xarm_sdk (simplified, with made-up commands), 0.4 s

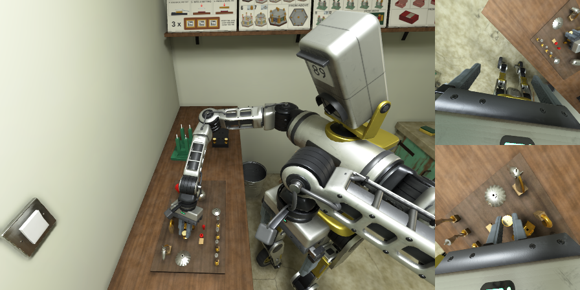R 527 -164 70, 27 20 -94, 59 -80 0, 20. L 379 140 378, 0 0 -100, 0 -100 0, 110. Base. Camera 596 275 809, -36 -71 -61, -88 47 -3
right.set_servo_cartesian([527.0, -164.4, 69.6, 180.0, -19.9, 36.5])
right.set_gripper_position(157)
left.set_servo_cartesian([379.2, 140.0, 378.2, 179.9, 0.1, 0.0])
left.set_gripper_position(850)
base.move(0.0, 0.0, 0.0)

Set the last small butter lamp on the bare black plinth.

right.set_servo_cartesian([479.2, -218.5, 119.2, 180.1, -19.6, 30.8])
right.set_gripper_position(111)
left.set_servo_cartesian([378.8, 139.8, 378.4, 180.0, 0.0, 0.0])
